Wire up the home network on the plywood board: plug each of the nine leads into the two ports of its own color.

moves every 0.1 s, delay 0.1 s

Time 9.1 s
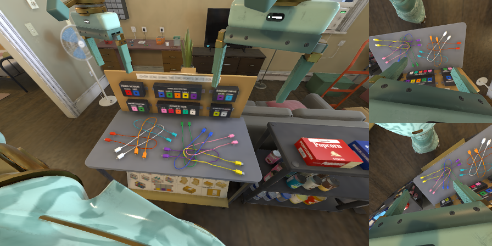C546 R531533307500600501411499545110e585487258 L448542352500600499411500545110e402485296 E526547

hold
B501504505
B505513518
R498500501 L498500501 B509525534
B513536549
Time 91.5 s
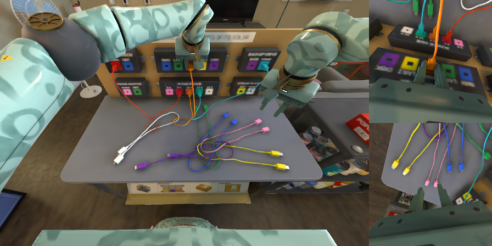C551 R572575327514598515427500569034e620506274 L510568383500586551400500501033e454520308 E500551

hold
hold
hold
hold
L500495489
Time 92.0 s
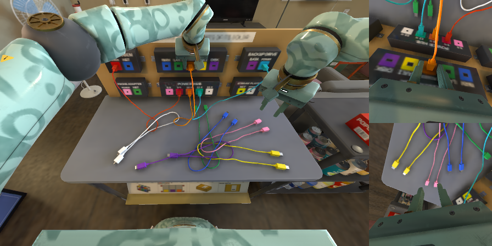C551 R572575327514598515427500569034e620506274 L509568383500586551400500501034e454521308 E500551

L501491477
L502486465
L504484455
L509485448499498500500e487483496
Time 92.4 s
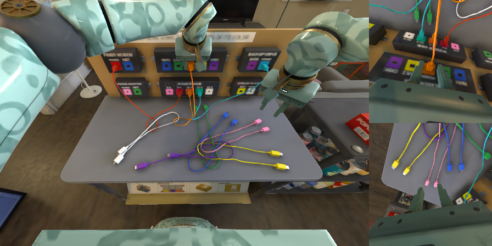C551 R572575327514598515427500569034e620506274 L510563371500586551400500501034e446513307 E500551

L516490447499496500500e500485495
L527503455499496500500
L537517468498496500500
L539531489498496500500
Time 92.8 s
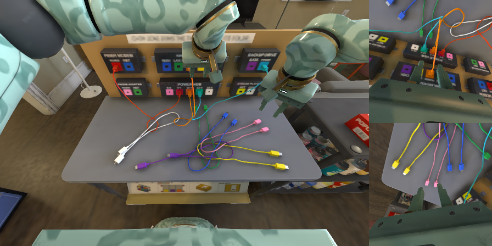C551 R572576327514598515427500569034e620506275 L517562353499586551400500497034e448510306 E500551

L535541508499496500500
L525548520500496500500
L515550525500496499500
L502552526500496499500
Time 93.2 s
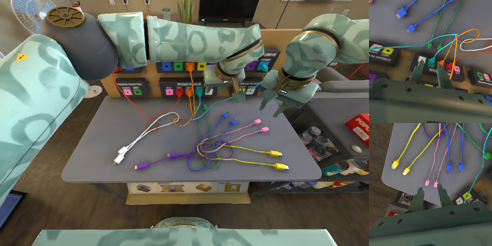C551 R572576327514598515427500569034e619506275 L531578354495587549400499490034e465521305 E500551

L492551524501497500500
L488545519501498500500e501535501
L488536513
L490526508
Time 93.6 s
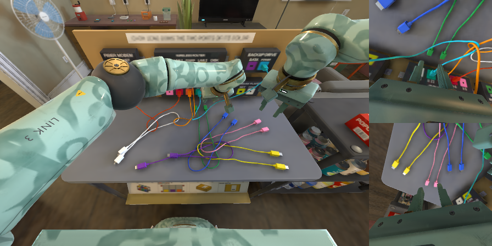C551 R572575327514598515427500569034e619506274 L530599364493587548401500485034e471536304 E500551

L494515504
L497508502
L499504500
hold
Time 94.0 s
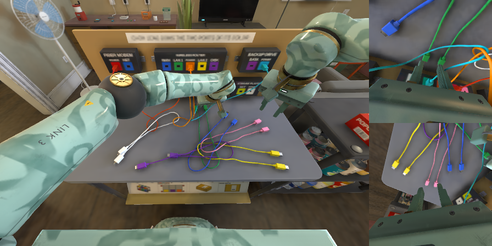C551 R572575327514598515427500569034e620506274 L527607366493587549401500485034e470542305 E500551

hold
L499499500
hold
hold
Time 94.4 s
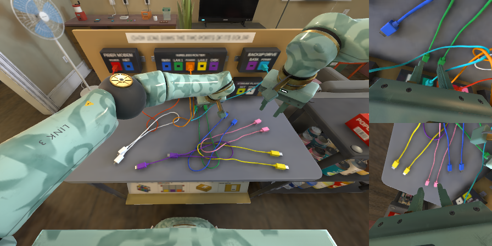C551 R572575327514598515427500569034e620506274 L527608366493587549401500485034e470542305 E500551

hold
L491503500
L482507501500499500500
L479511504
L481514507
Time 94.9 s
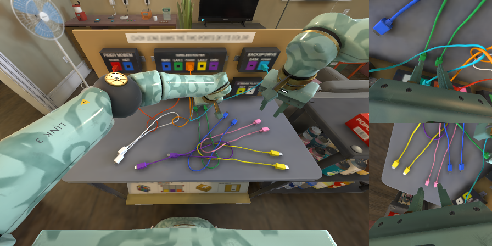C551 R572575327514598515427500569034e619506274 L523609366493587549401500485034e466542306 E500551

L487515508
L492514508
L497509505
L499503502
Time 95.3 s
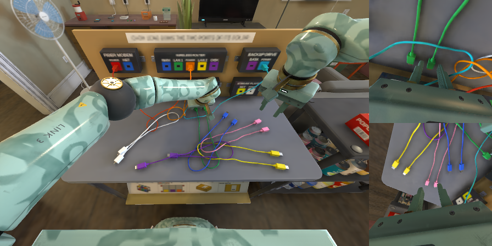C551 R572575327514598515427500569034e620506274 L518615370492587548401500484034e463546307 E500551

hold
hold
hold
L500500499500500500466
hold
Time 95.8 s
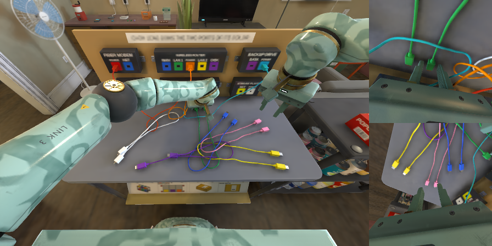C551 R572575327514598515427500569034e620506274 L517616371492587548401500484034e463547306 E500551

hold
L500499500
hold
hold
L500491492
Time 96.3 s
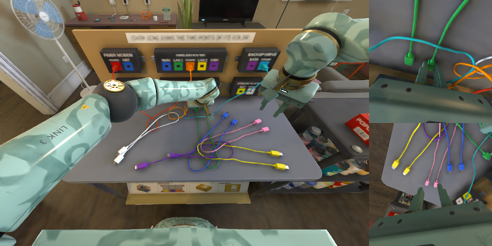C551 R572575327514598515427500569034e620506274 L517616371492587548401500484016e463547306 E500551

L500481484
L498469479
L495460476
L490452476499501500500
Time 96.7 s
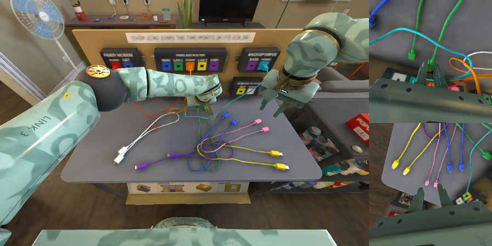C551 R572575327514598515427500569034e620506274 L517607364493587549401500485016e458540308 E500551

L485448478499502500500e470465502
L476448480499502500500e464464499
L468453482499502500500e460465496
L460459484499502500500e453471493
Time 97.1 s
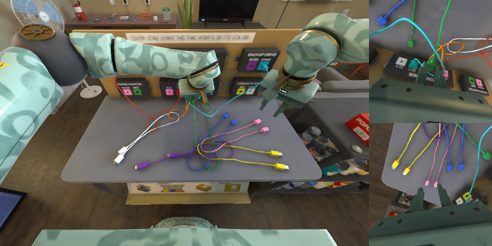C551 R572575327514598515427500569034e620506274 L509585355495587549401501488016e445524309 E500551

L452465486499502501500
L446474488500502501500
L440480489500501501500
L430482486500498502500
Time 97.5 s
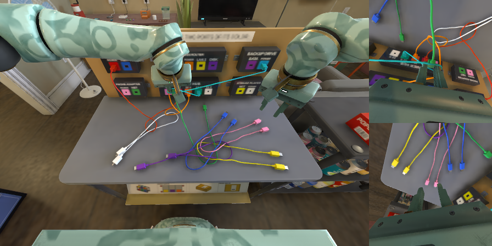C551 R572576326514598514427500569034e618505272 L491574351501587548400503497016e422515304 E500551

L491494491501499500500 B500500501
hold
hold
L488492494501496503500
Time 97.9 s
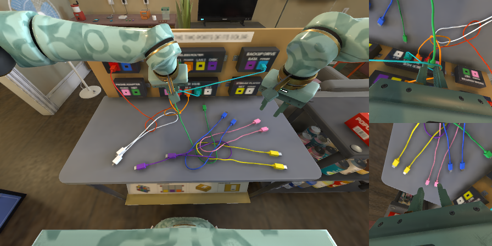C551 R572576327514598515427500569034e619506273 L492575352506587548400507501016e419517304 E500551

hold
L488492493
L489493494
L490494495
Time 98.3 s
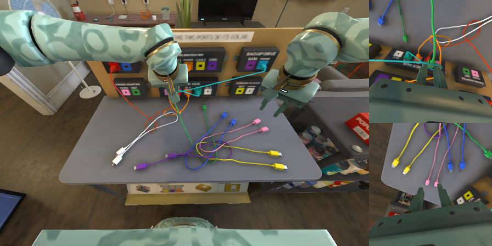C551 R572576327514598515427500569034e618506273 L492575352506587549400506501016e419517304 E500551

L490494495
L490494495
L491495496
L492495496
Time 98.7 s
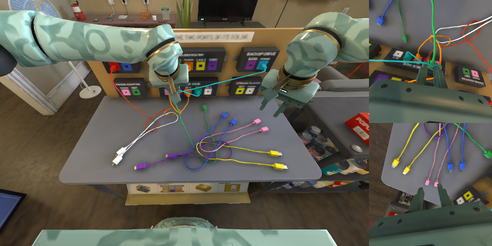C551 R572576327514598515427500569034e619506273 L493576352506587549400506501016e419517305 E500551

L492495496
L493495496
L494495496
L499496495
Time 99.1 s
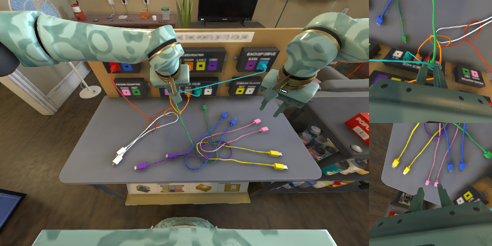C551 R572576327514598515427500569034e619506274 L493576352505587549400506500016e420517305 E500551

L507498494
L518499493
L529500493
L537500494508498502500
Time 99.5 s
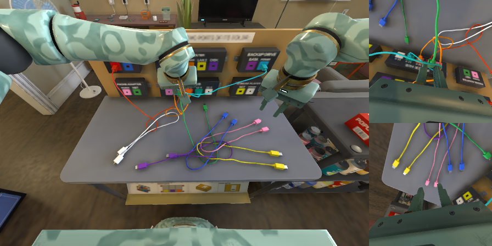C551 R572575327514598515427500569034e620506274 L500576351503587549400504498016e427517307 E500551

L539497496518498503500
L537492496527498504500e551483495
L533487497533498505500e561471485
L526481499535497505500e564469477
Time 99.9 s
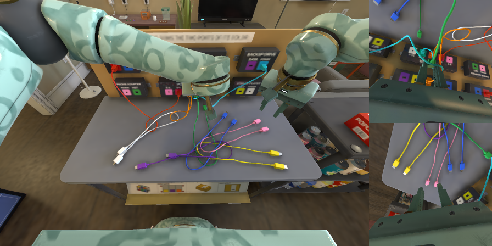C551 R572575327514598515427500569034e619506274 L515575349497569572400500495016e446513307 E500551

L520475500535497504500e561479474
L512474500531498504500e547488477
L504476499524499503500e534491480
L500481499516499502500e521492485
